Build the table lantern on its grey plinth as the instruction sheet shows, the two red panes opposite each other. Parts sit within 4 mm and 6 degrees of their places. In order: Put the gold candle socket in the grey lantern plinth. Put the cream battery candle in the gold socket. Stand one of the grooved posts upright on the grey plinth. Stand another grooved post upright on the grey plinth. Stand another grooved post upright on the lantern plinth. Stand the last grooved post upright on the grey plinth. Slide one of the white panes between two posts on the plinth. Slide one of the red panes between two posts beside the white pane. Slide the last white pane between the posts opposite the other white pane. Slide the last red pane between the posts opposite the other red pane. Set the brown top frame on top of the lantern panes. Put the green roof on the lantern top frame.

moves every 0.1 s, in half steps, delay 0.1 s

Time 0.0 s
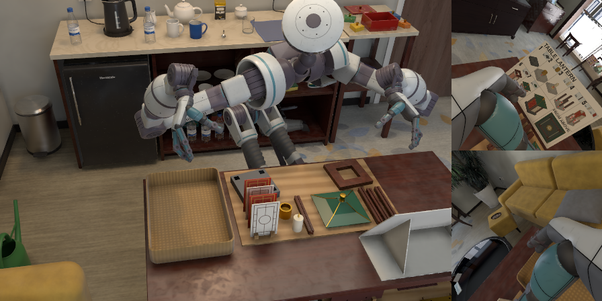C538 R487727551570558457434529431119t521486652i530630654m506630655e424777652 L662744589451548427413468538119t521513652i530370654m506370654e732776701

hold
B497499498
B490495491
B479490482
B467484472
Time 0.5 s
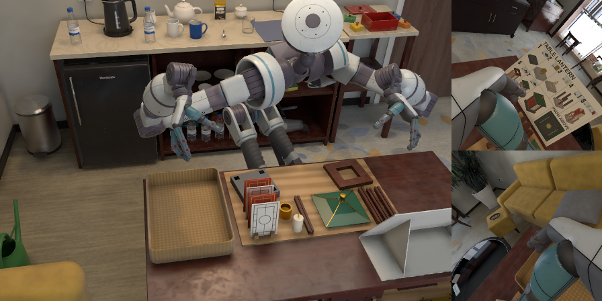C538 R484727552569558456432529432119t521486652i530630654m506630655e422777654 L659745588449548428414468539119t521513652i530370654m506370654e731776701

B456480463
B448477456
B442474451
B438473447
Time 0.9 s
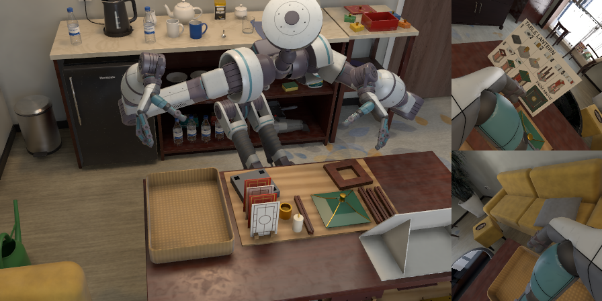C538 R448727573564558449426529440119t521486652i530630654m506630655e401777677 L626744590442548434419468549119t521513652i530370654m506370654e713776694

B435472445
B434472445
B436472446
B440474449
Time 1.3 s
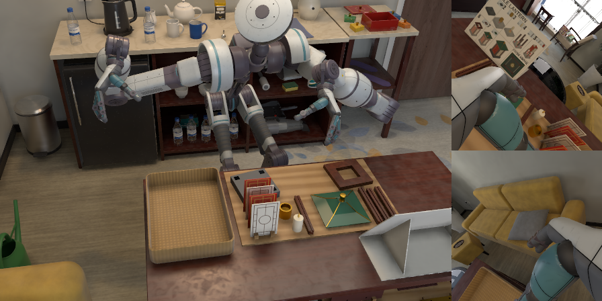C538 R403727608556558440418530452119t521486652i530630654m506630655e373777717 L581744598433548443427468560119t521513652i530370654m506370654e683776688

B446476454
B454479461
B464483469
B474488478
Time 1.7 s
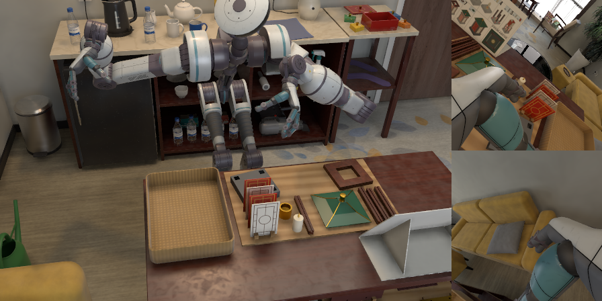C538 R370727642548557434412530462119t521486652i530630654m506630655e353777756 L546744610427548452435469569119t521513652i530370654m506370654e657776686

B485493487
hold
hold
hold
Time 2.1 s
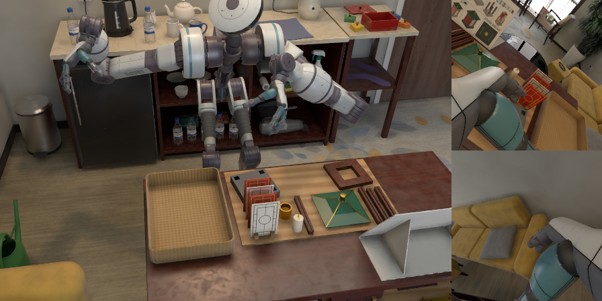C538 R362727652546557432411529465119t521486652i530630654m506630655e348777770 L537744614425548454437469571119t521514652i530370654m506370654e648776686

hold
hold
hold
hold
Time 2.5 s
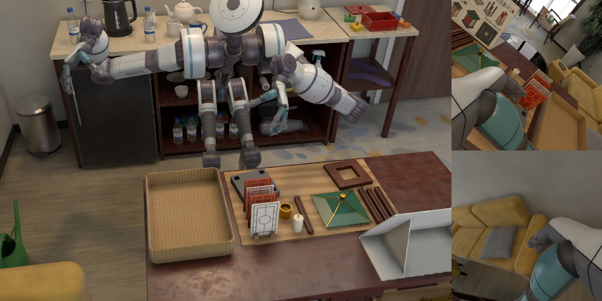C538 R363727651546558432411529465119t521486652i530630654m506630655e348777769 L538744613425548455437468571119t521514652i530370654m506370654e649776686

hold
hold
hold
hold
R500492500e500502490 L500492500e487512495
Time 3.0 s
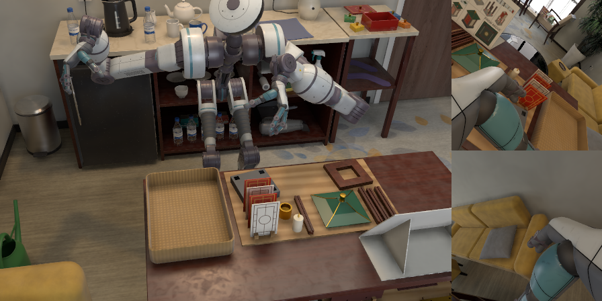C538 R363727651546558432411529465119t521486652i530630654m506630655e348777769 L538744613425548455437468571119t521514652i530370654m506370654e649776686

R501480502e500500478 L500478500e470522492
R499464503e498490470 L498464501e457518491
R498452501e499478467 L498450501e454506490
R498442501500500500500e496468462 L501440502e453496489
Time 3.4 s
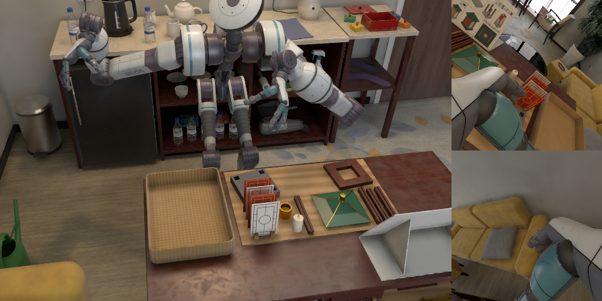C538 R363722651546558432411529465119t521486652i530630654m506630655e348776765 L537738613425548455437468571119t521514652i530370654m506370654e644779684

R500440500e495464465 L500440500e458488488
R502444499e497464471 L500446500e464482491
R501452497500500500500e499466477 L499452498e471480496
R500454500e500466478 L500454500e472478498
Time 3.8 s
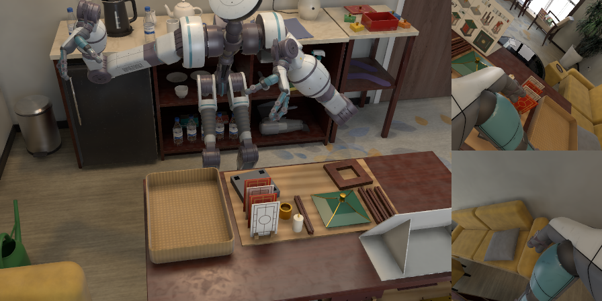C538 R363710651546557432411529465119t521486652i530630654m506630655e347769758 L538727614425548455437468571119t521514652i530370654m506370654e635777682

R500456500e502468482 L500456500e473480499
R500454500e500466478 L500454500e472480498
R500458500e501468477 L500458500e470482499
R500456500e502470474 L499458498e464484498
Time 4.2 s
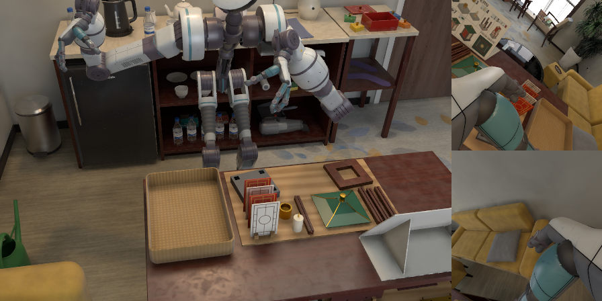C538 R363701651546557432411529465119t521486652i530630654m506630655e347763754 L538717613425548455437469571119t521514652i530370654m506370654e629772682

R501462497e505472475 L499466498e463490503
R501474497e507482475 L501474497e461500507
Re509498477 L500494500e463514503
Re504504485 L500502500e476516500
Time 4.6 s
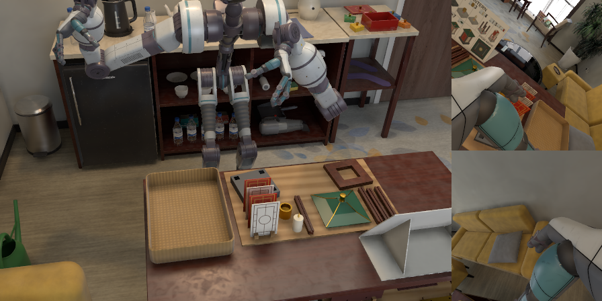C538 R363695651546557432411529465119t521486652i530630654m506630655e348757749 L538711613425548455437469571119t521514652i530370654m506370654e622770682

Re501504487
R500496500500500500500e501500487
R500498500
hold
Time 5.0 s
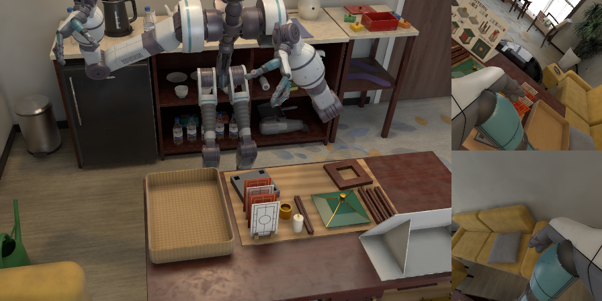C538 R363695651546557432411529465119t521486652i530630654m506630655e348758748 L538712613425548455437469571119t521514652i530370654m506370654e619772682

Lm500501500
Li497500500m500518500
Li494500500m500549485
Li493500499m502565457
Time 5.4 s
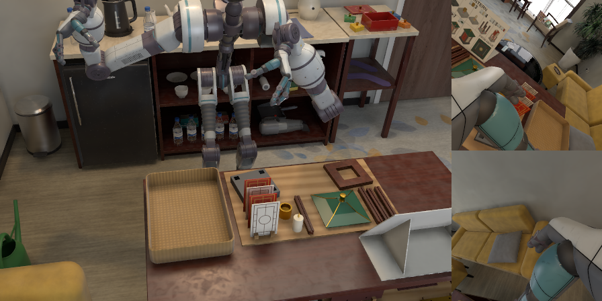C538 R363695651546557432411529465119t521486652i530630654m506630655e348758747 L538712613425548455437469571117t521514652i528371654m506383654e619772683

Lm503551444
Lm503523458
Li499500500
Lm500501494
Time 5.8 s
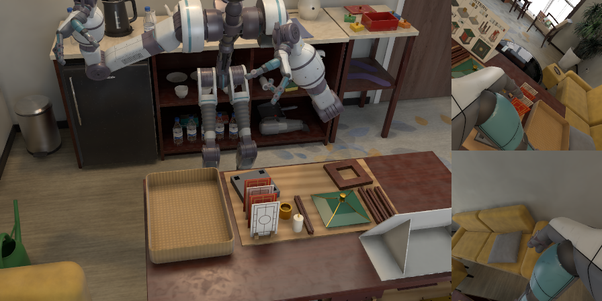C538 R363695651546557432411529465119t521486652i530630654m506630655e348758747 L538712613425548455437469571086t521514652i522370653m509445596e619772682

hold
hold
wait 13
L509518484499500498500t500499501i500508502e538490520
L520538469498502497500t500495501i500511502e556494539
